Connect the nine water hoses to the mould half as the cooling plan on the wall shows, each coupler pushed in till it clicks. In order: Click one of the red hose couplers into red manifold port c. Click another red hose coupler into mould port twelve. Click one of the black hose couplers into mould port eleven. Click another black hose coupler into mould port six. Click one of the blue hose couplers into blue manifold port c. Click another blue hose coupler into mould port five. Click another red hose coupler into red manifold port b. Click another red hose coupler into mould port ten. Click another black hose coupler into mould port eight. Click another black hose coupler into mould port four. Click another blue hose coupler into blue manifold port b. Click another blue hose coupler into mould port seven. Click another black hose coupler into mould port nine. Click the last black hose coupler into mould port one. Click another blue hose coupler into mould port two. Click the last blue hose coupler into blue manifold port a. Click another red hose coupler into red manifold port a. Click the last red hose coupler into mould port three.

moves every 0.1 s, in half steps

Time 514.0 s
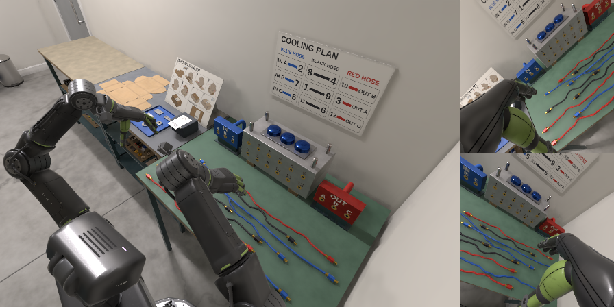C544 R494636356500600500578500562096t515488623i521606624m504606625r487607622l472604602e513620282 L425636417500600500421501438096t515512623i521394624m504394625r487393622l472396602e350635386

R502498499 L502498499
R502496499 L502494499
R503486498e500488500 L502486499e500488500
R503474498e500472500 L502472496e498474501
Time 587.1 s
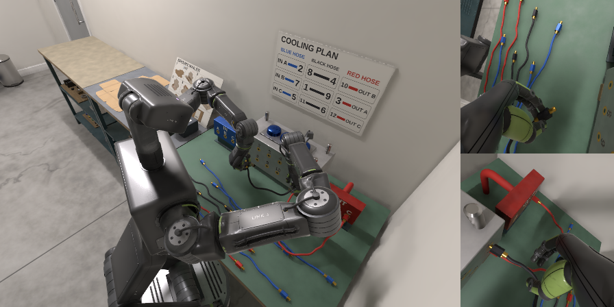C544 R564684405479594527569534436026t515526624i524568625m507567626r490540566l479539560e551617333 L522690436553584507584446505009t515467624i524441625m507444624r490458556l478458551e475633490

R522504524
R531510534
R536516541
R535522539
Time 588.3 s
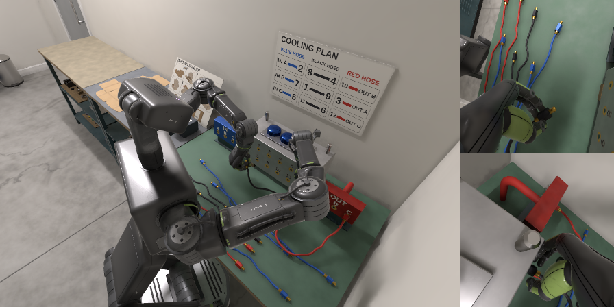C544 R575692418478594527569534437026t515526624i524568625m507567626r490540566l479539560e551624347 L522690436553584507584446505009t515467624i524441625m507444624r490458556l478458551e475632490

R499498498502496499500
R499498498503496498500
R498498497503496498500
hold
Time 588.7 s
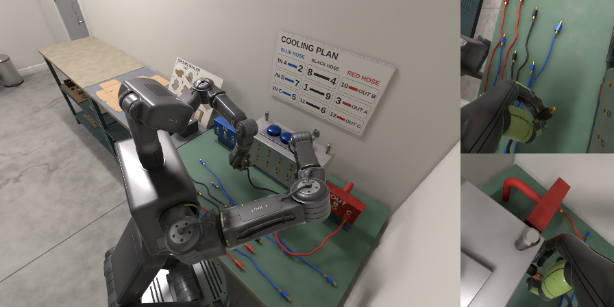C544 R575693418479594528571534439026t515526624i524568625m507567626r490540566l479539560e552624346 L522690436553584507584446505009t515467624i524441625m507444624r490458556l478458551e475633490

R499498498
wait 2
Rt500504500i500495500m500494500
R499500498
Rt500504500i500495500m500494500
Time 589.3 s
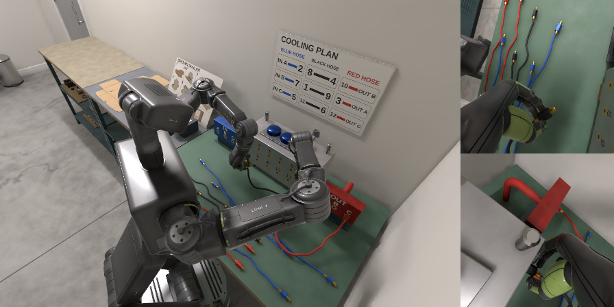C544 R576693418479594528572534439020t515529624i524564626m507563626r490540566l479539560e552624346 L522690436553584507584446505009t515467624i524441625m507444624r490458556l478458551e475633490

Rt500504500i500494500m500494500
Rt500504500i500495500m500494500
Rt500504500i500494500m500494500
Rt500501500i500498500m500498500
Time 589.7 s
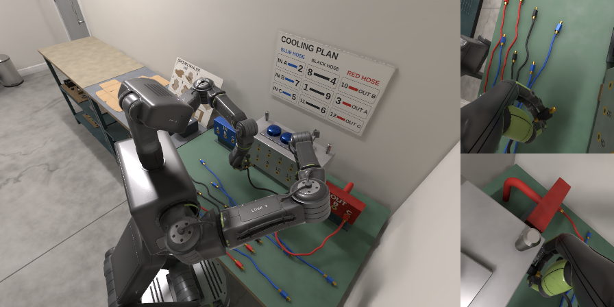C544 R576693418479594528572534439013t515531625i524560626m507558626r490540566l479539560e552625346 L522690436553584507584446505009t515467624i524441625m507444624r490458556l478458551e475633490

Rt501511497i499493498m499495497r500500499l500501499
Rt502523491i498489495m499490494r500500497l500500497
Rt503530487i497485493m499487492
Rt503530487i497484493m499486492r500500497l501500497
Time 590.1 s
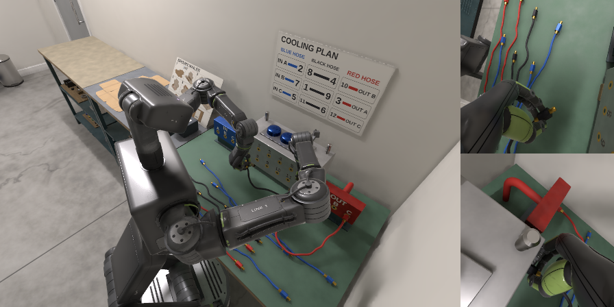C544 R576693418479594528572534439010t515533624i524559626m506556625r490540564l479539558e552625346 L522690436553584507584446505009t515467624i524441625m507444624r490458556l478458551e475633490

Rt503526490i497485495m499487494r500500497l501501497
Rt502520493i498488496m498490496
Rt502521493r500500497l500500498
Ri498487495m498489495r500500497l500500498
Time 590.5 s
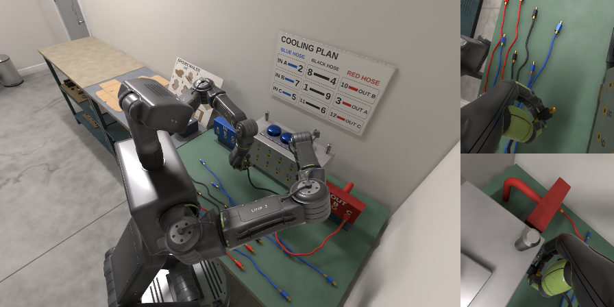C544 R576693418479594528572534439009t515533624i524559626m506556625r490540561l479540555e552625346 L522690436553584507584446505009t515467624i524441625m507444624r490458556l478458551e475633490

R497496500500502500500l500500498
R496494501498506501500t502522492m500489495r500501497l500501498
R497494502497508502500
R497494502497506502500t503525490i496486495m500488494l500501499
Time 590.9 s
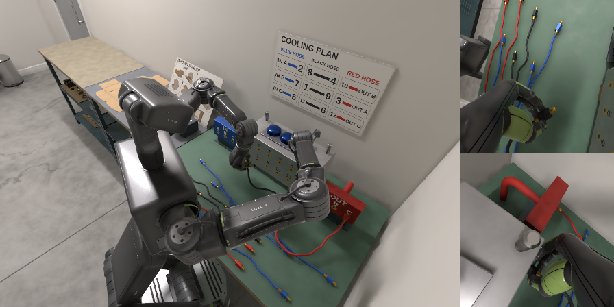C544 R576693418479594527569534436009t515532624i525558626m506556625r490541557l479540552e551625347 L522690436553584507584446505009t515467624i524441625m507444624r490458556l478458551e475633490

R497496502500504503500t503528489i496485494m500486493r500501499l500501499
R498496501500504500500t504531487i496483493m499485492
R498496501500502500500r500501499l500501499
Rr500501499
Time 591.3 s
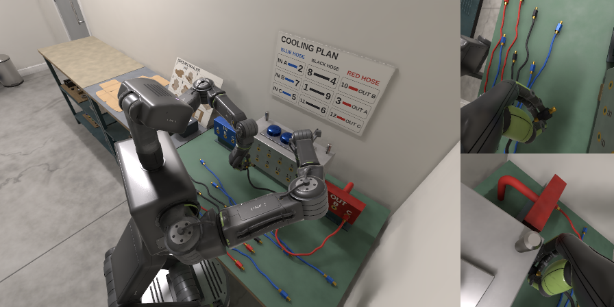C544 R575692418478594527567534434009t515533624i524559626m504555625r490541557l478542551e551625348 L522690436553584507584446505009t515467624i524441625m507444624r490458556l478458551e475632490

Rt503527489i497484494m501487493
Rt503524491i498486495m503489494r499502499
Rt504528489i498484494m502487493
Rt504531487i497483493m501485492
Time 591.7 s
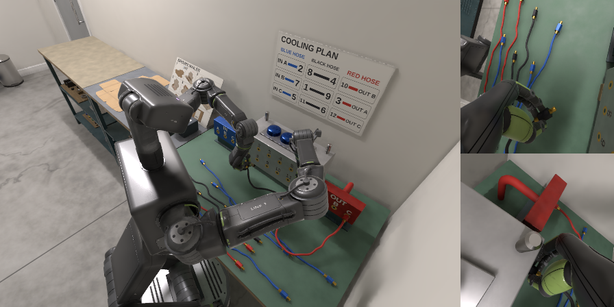C544 R575692418478594527567535434009t515533624i524559626m506555625r490543555l478542551e551625348 L522690436553584507584446505009t515467624i524441625m507444624r490458556l478458551e475633490

R500496503500502500500
R502496506500504500500
R505496511500504500500i497483493
R508496514500504500500
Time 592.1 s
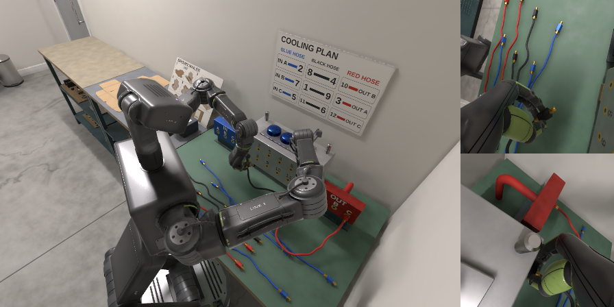C544 R575692418478594527565534432009t516533625i523558626m509555625r490543555l478542551e551625350 L522690436553584507584446505009t515467624i524441625m507444624r490458556l478458551e475633490

R509494516
R509494516502502499500
R509494516
R509494516
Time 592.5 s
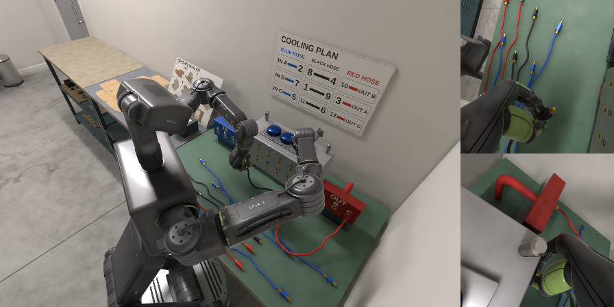C544 R576693419478594526564534431009t515533625i523558626m509555625r490543555l478542551e550626352 L522690436553584507584446505009t515467624i524441625m507444624r490458556l478458551e475633490

R509494516
hold
hold
R502492510505496497500
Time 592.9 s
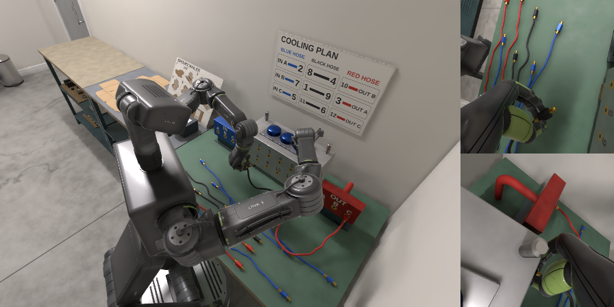C544 R577693419478594526563534431009t514533624i523557626m509556625r490543555l478542551e550626353 L522690435553584507584446504009t515467624i524441625m507444624r490458556l478458551e475633490

R498494504505494497500
R496494501505494497500
R496494501
hold
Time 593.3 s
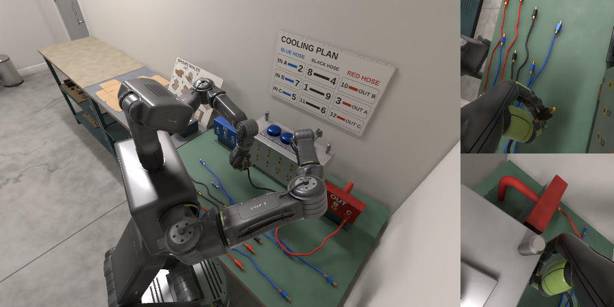C544 R576693419478594527566535433009t515532625i523558626m509555625r490543555l478542551e551625349 L522690436553584507584446505009t515467624i524441625m507444624r490458556l478458551e475633490

R495494503502498499500
hold
R497494502
R497498500500500500500
hold
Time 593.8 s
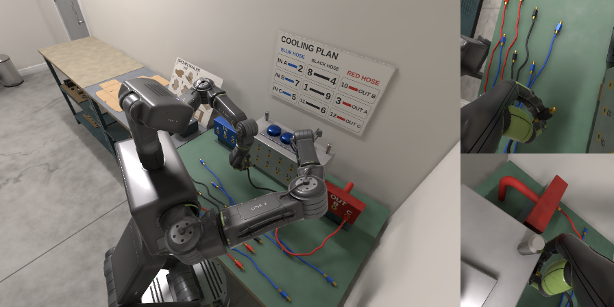C544 R576693419478594527567535434009t516532625i523558626m509555625r490543555l478542551e551625349 L522690436553584507584446505009t515467624i524441625m507444624r490458556l478458551e475633490

hold
hold
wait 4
L500496497500502500500
R497496500t502527490i498486495m496487494r500499501l500499501 L508490487500512500500
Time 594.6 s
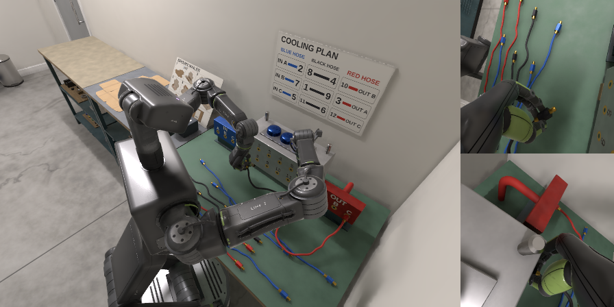C544 R576693419478594527566534434009t516532625i523558626m509555625r490543555l478542551e551625349 L522690436553584506584446503009t515467624i524441625m507444624r490458556l478458551e475632490

R496492501502498499500t500512496i499497498m498497497 L518480473500522500500
R491478494502500496500t499496500i500509500m498510500r501496506l501497505 L522476458500530500500
R485462486502502496500t499491500i500512500m500514500r500498509l501498508 L520476445500536500500
R480448472504504495500t499489500i500509499m500512499 L507482429500538497500
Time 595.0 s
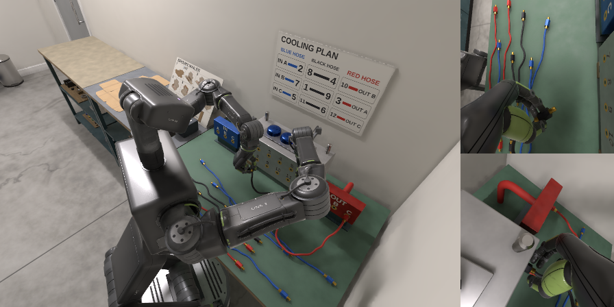C544 R575688418481594528567534434023t515528624i524568626m507566625r490540563l478539557e551623347 L527686425553584494583447484009t515467624i524441625m507444624r490458556l478458551e482630484

R480442461504508495500t500493500m499507500 L501490421500538497500
R478438444501512494500i500501500m499501500r500500502 L512496430500538500500
R481440431497518495500i500499500 L530498449500538500500
R492456423494526495500m500499500 L557502480500538500500
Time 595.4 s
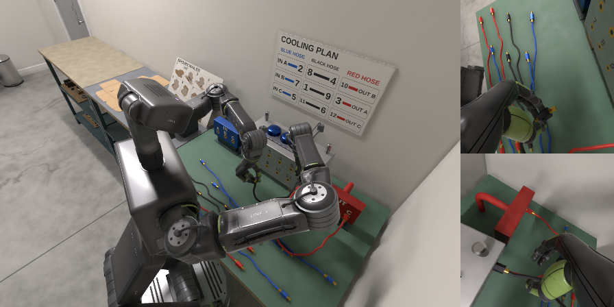C544 R571675405489595530561531427031t515524624i524570625m506570625r490540566l478539559e551615335 L531685412550584479575446460009t516467624i524441625m507444624r490458556l478458551e490630475

R504476419493530493500 L577512502500538500500
R515498424491532494500 L575536509499534498500
R522510431488534494500 L561558506499530498500
R526518436488534494500 L540566501499522498500
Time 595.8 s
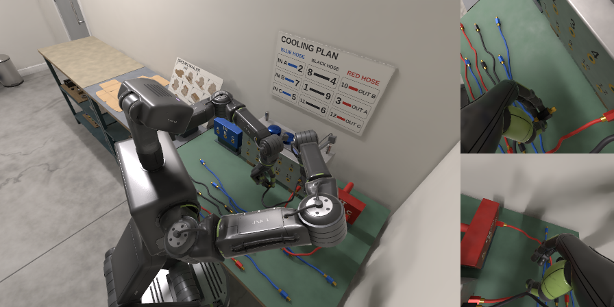C544 R575675390499597526545524414030t515524624i524569625m506569625r490540566l478539559e550613326 L545692412544584469564447445009t516467624i524441625m507444624r490458556l478458551e494635470

R528520439489532495500e501506484 L520560498500514500500
R524518444489530495500 L509546496500508500500
R517512451492526496500 L502532496500504497500
R512508462493518497500 L499516498500502497500
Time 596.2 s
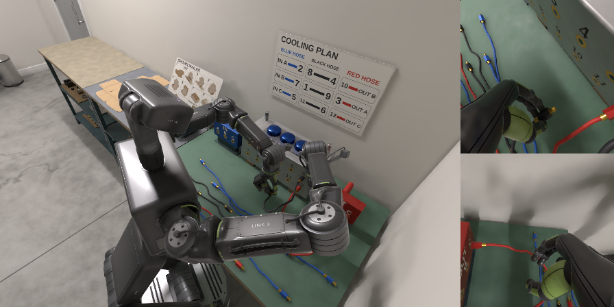C544 R581679378508598519525516405030t515524624i524569625m506569625r490540566l478539559e550614322 L548703412541584466560447440009t516467624i524441625m507444624r490458556l478458551e496641468

R508504473494512499500
R502500486496508498500
hold
hold
hold
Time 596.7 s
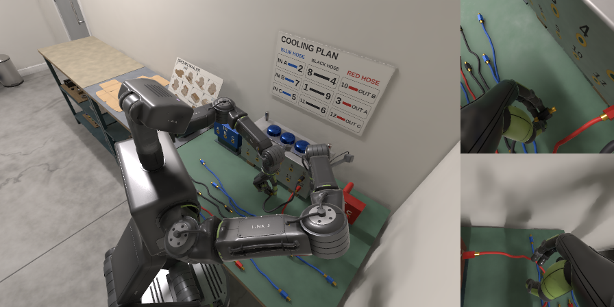C544 R582680374510598516519514403030t515524624i524569625m506569625r490540566l478539559e551615321 L548704412541584466560446440009t516467624i524441625m507444624r490458556l478458551e496642468

hold
hold
R495496503 L495498503
hold
hold
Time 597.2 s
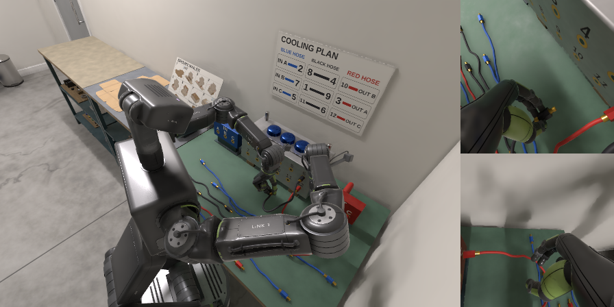C544 R582680374510598516519514403030t515524624i524569625m506569625r490540566l478539559e551615321 L548704412541584466560446440009t516467624i524441625m507444624r490458556l478458551e496642468

L498498501
hold
L498498501
L506502508498500501500
L517506520498500504500
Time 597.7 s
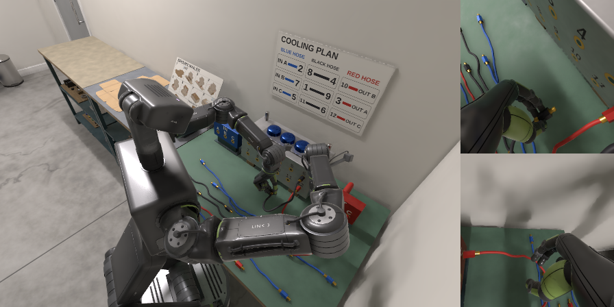C544 R582680374510598516519514403030t515524624i524569625m506569625r490540566l478539559e551615321 L549705413541584465560447441009t515467624i524441625m507444624r490458556l478458551e496642468

L525510529496500505500
L529512534493500505500
L532512536493500505500
L534512537
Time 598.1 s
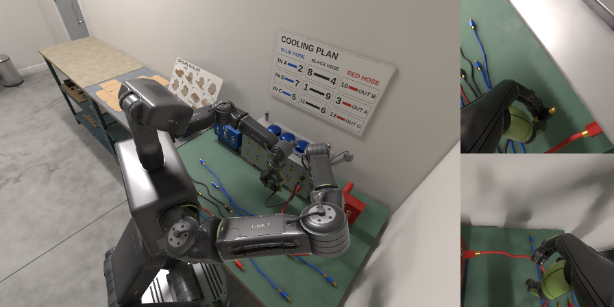C544 R582680374510598516519514403030t515524624i524569625m506569625r490540566l478539559e551615321 L557708420537585462562447442009t515467624i524441625m507444625r490458556l478458551e495644469

L530508535498500501500
L526504530
L523500526
L518498522
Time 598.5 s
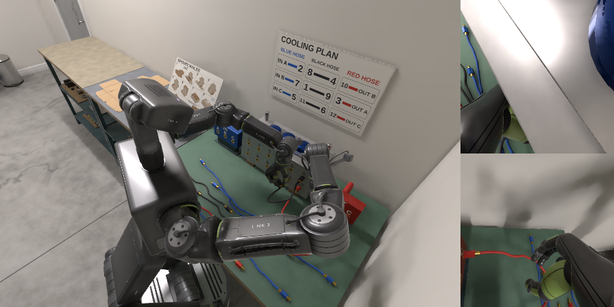C544 R582680374510598516519514403030t515524624i524569625m506569625r490540566l478539559e550615321 L562709426537585461562447443009t515467624i524441625m507443625r490458556l478458551e496646467

L513496518
L509496513
L505498507
hold
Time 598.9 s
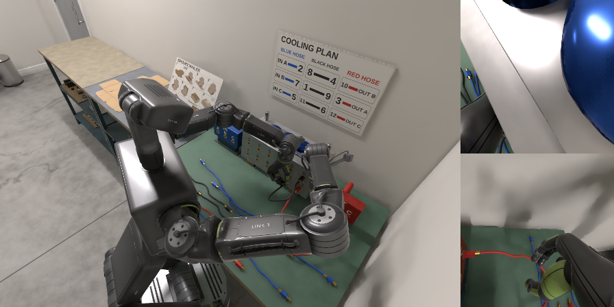C544 R582680374510598516519514403030t515524624i524569625m506569625r490540566l478539559e550615321 L564709429537585461562447443009t515466624i524441625m507443625r490458556l478458551e496646467

hold
L505498504498496501500
L510496508498494501500
L511496509498494501500
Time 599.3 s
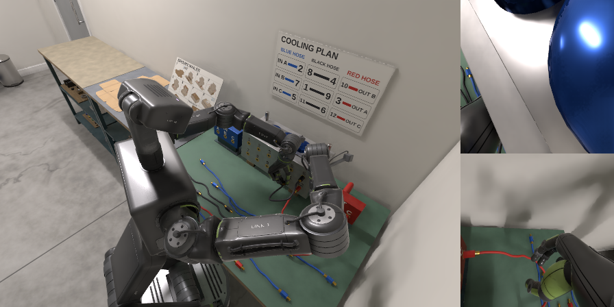C544 R582680374510598516519514403030t515524624i524569625m506569625r490540566l478539559e550615321 L566709429537585461564447445009t514466624i524441625m507443625r490458556l478458551e497646466

L511496509498494501500
L511496512
L512496514500496497500
L515496514502494496500
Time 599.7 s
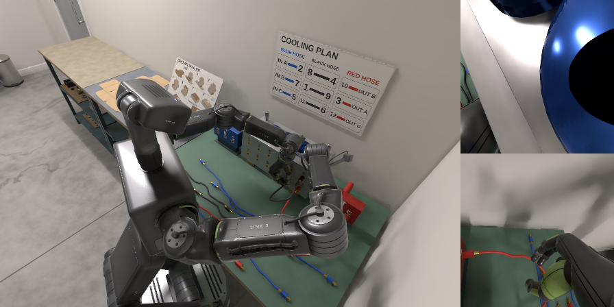C544 R582680374510598516519514403030t515524624i524569625m506569625r490540566l478539559e550615321 L566709429537585462566447447009t514466624i524440625m507442625r490458556l478458551e497646465

L516496516505494494500
L514494517509496491500
L514494517507496493500
L512494514504496495500
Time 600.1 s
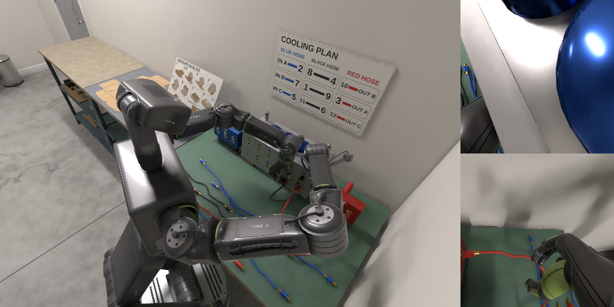C544 R582680374510598516519514403030t515524624i524569625m506569625r490540566l478539559e551615321 L567709430541585467565447446009t513465623i524440625m507442625r490458556l478458551e497646465

L511494512502498496500
L506494508502502496500
L500494503502504496500
L498496501502506496500
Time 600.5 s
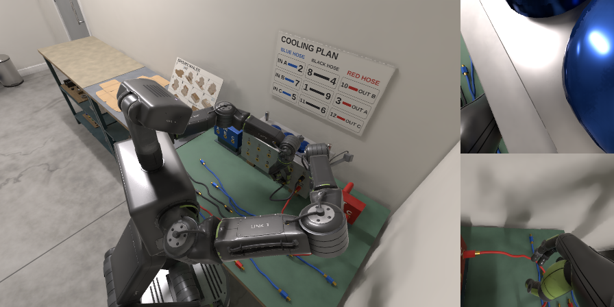C544 R582680374510598516519514403030t515524624i524569625m506569625r490540566l478539559e551615321 L567709430542585467564447444009t513465624i524440626m507442625r490458556l478458551e497645466

L497496500502506496500
hold
hold
R497498500 L500494500500500500500
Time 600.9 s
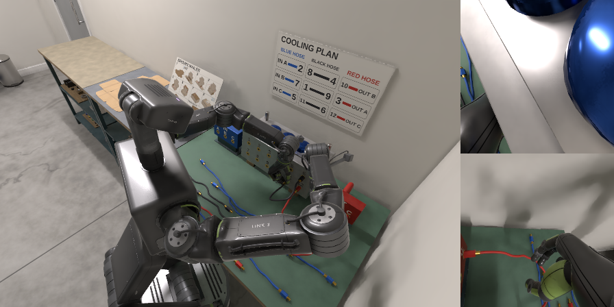C544 R582680374510598516519514403030t515524624i524569625m506569625r490540566l478539559e551615321 L566709430542584467562447442009t514466624i524440626m507442625r490458556l478458551e497645467

hold
hold
L497498500
hold
hold
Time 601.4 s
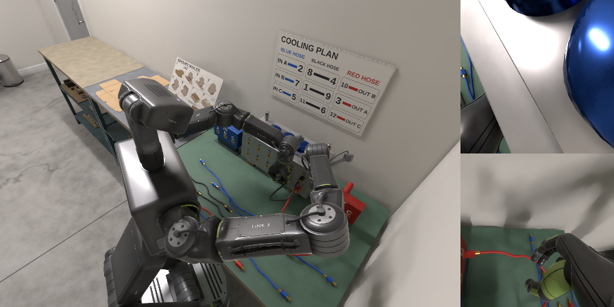C544 R582680374510598516519514403030t515524624i524569625m506569625r490540566l478539559e551615321 L566709430542584466562447443009t514466624i524440626m507442625r490458556l478458551e497645467

hold
L497498500500500500500t504472489i497517494m498515493r500499500
Lt503478492i497512496m498510495r500500501l501501501
Lt502494498i499502499m499499499r500501502l501503503
Lt501507500i499492499m500490500r500502506l501502507
Lt501510500i500491499m500488500r500502509l500501504
Lt501511501i500491500m500489501r500501507l500501503
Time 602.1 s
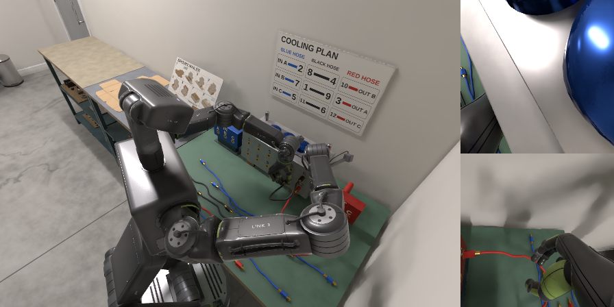C544 R582680374510598516519514403030t515524624i524569625m506569625r490540566l478539559e551615321 L566709430542584466562447443021t515470624i524435625m506435625r490459562l479460556e497645467

Lt500506500i500495500m500495500r500500504l500500502
Lt500502500i500499500m500499500
L497496502i500501500m500501500l500500502
L493484497502500499500
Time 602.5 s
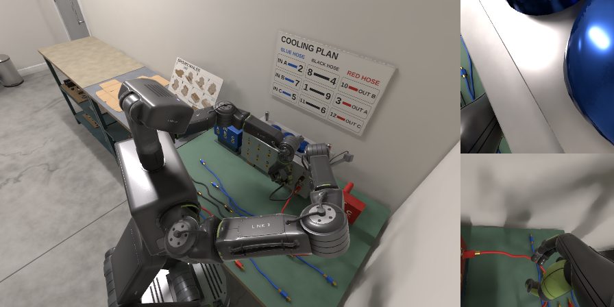C544 R582680374510598516519514403030t515524624i524569625m506569625r490540566l478539559e551615321 L566709430542585467562447442031t515476624i524430625m506430625r490460566l478461559e497645467

L489470491503498498500t500499500
L479456488503492498500l501500501
L472446485503486500500
L464436484502482503500
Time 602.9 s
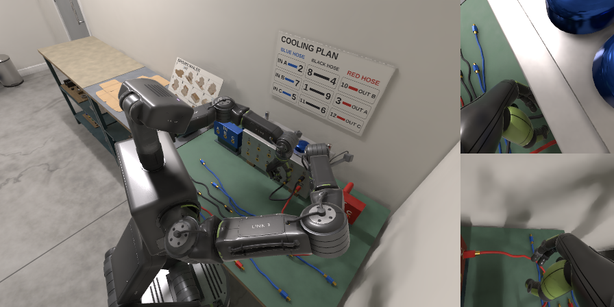C544 R582680374510598516519514403030t515524624i524569625m506569625r490540566l478539559e551615321 L563701428544585471565447445030t515476624i524431625m506430625r490460566l479461559e496640468

L456430482503476505500
L454430486503474505500
L456434487502474506500
L461444490500476507500
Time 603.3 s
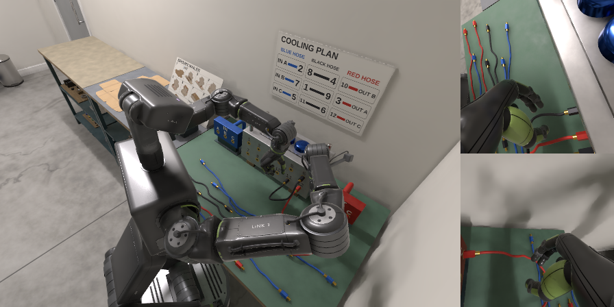C544 R582680374510598516519514403030t515524624i524569625m506569625r490540566l478539559e551615321 L553685424546587482577451459030t515475624i524431625m506430625r490459566l479461560e494632469

L468454493499478506500
L474466494499484506500
L480474497501488504500e496478498
L489486498e498482497
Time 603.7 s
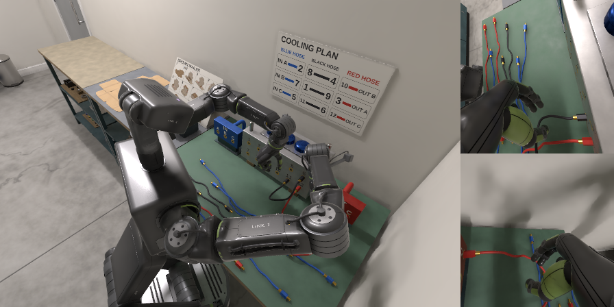C544 R582680374510598516519514403030t515524624i524569625m506569625r490540566l478539559e551615321 L548679424544589487583454468030t515475624i524431625m506430625r490459566l479461560e493628469

L494494499500498500500e499492498
hold
hold
hold
B499499506
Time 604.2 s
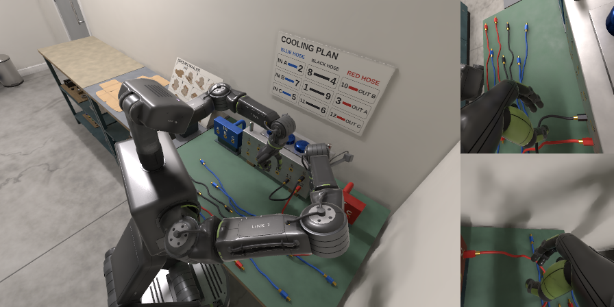C544 R582680374510598516519514403030t515524624i524569625m506569625r490540566l478539559e551615321 L548678424544589487583454468030t515475624i524431625m506430625r490459566l479461560e493626469

B497495518
B494491533
B491488546
B488485558
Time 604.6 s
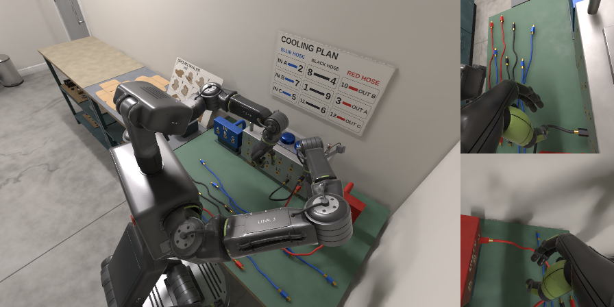C544 R580680385508598517530514406030t515524624i524569625m506569625r490540566l478539559e554615327 L541679430545589492586454477030t515475624i524431625m506430625r490459566l479461560e484626469

B487482566
B487481571
B486481573
B486481572
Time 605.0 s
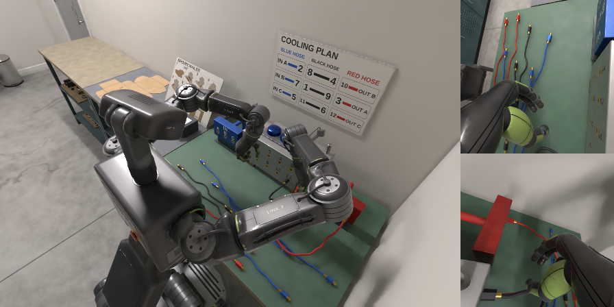C544 R573680404504598518549514414030t515524624i524569625m506569625r490540566l478539559e560615341 L525678439546589502589454496030t515475624i524431625m506430625r490459566l479461560e462626466

B488482567
B489484559
B491487548
B493491535
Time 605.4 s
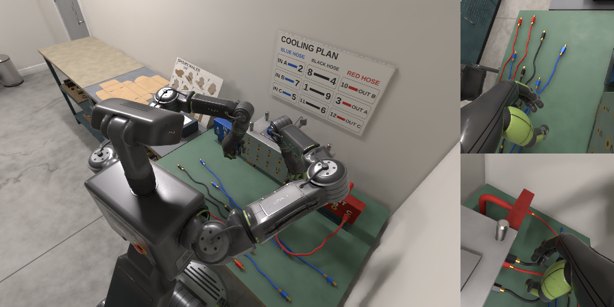C544 R566680417501598518563514423030t515524624i524569625m506569625r490540566l478539559e563615354 L512678444545589510588454511030t515475624i524431625m506430625r490459566l479461560e444627459

B496495521
L496498501
hold
hold
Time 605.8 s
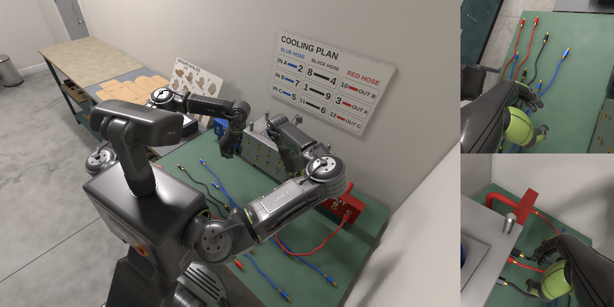C544 R564680419501598518565513425030t515524624i524569625m506569625r490540566l478539559e563615357 L510679445545589511588454513030t515475624i524431625m506430625r490459566l479461560e440627457

hold
hold
hold
hold
hold
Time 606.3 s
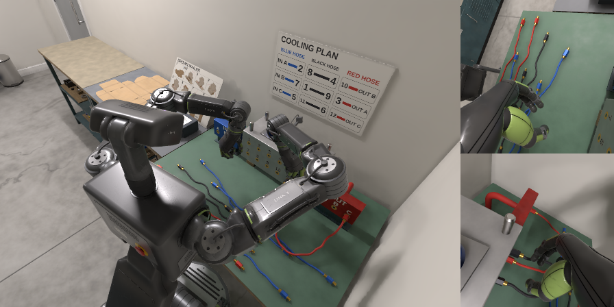C544 R564680419501598518565514425030t515524624i524569625m506569625r490540566l478539559e563615357 L510678445545589511588454513030t515475624i524431625m506430625r490459566l479461560e440626457

L489512495499494506500
L479528491498486511500
L471542486499478516500
L467546484498474518500
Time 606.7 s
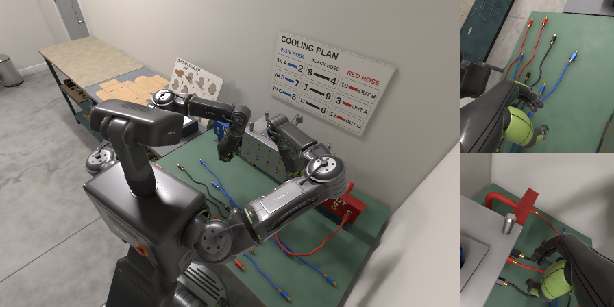C544 R564680419501598518565514425030t515524624i524569625m506569625r490540566l478539559e563615357 L507684443537592514589460522030t515475624i524431625m506430625r490459566l479461560e441629458

L464546484495472521500
L461544483493472522500
L460544484492472520500
L462546485492472520500
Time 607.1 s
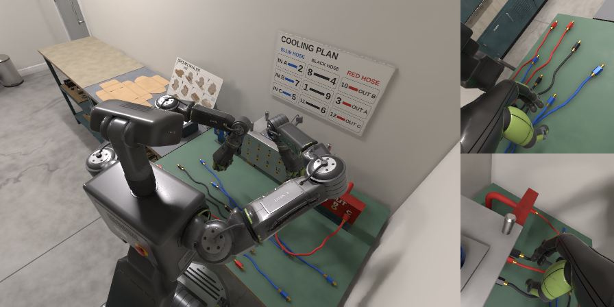C544 R564680419501598518565514425030t515524624i524569625m506569625r490540566l478539559e563615357 L498695440519597516588476542030t515475624i524431625m506430625r490459566l479461560e442635458

L464554486491472519500
L466562487490476517500
L473562490492482513500
L481554494494488509500
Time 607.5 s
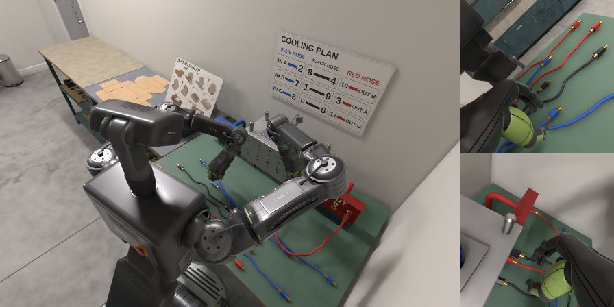C544 R564680419501598518565514425030t515524624i524569625m506569625r490540566l478539559e563615357 L491708437504599512581490558030t515475624i524431625m506430625r490459566l479461560e441644459

L488540496498492504500
L490528497500494503500
L495514496
hold
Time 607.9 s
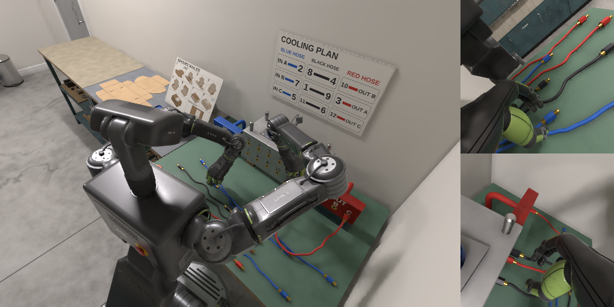C544 R564680419501598518565514425030t515524624i524569625m506569625r490540566l478539559e563615357 L490715437501599511578493562030t515475624i524431625m506430625r490459566l479461560e441648459

hold
hold
L496500501
L492502499499502498500
L489504495
